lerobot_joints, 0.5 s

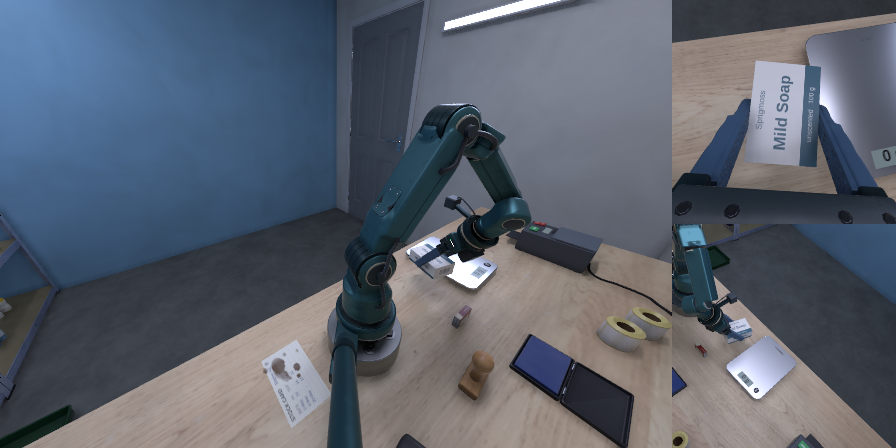R joints -25 22 111 42 59 58, 166 192 84, -30 50 -81, 86 50 0, 61. Camera -13 -310 435, -12 88 -47, 99 14 0
{"j1.pos": -24.7, "j2.pos": 21.5, "j3.pos": 111.4, "j4.pos": 42.4, "j5.pos": 59.2, "j6.pos": 58.2, "grip.pos": 77}

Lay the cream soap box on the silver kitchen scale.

{"j1.pos": -36.1, "j2.pos": 23.7, "j3.pos": 104.4, "j4.pos": 47.8, "j5.pos": 42.8, "j6.pos": 86.6, "grip.pos": 67}
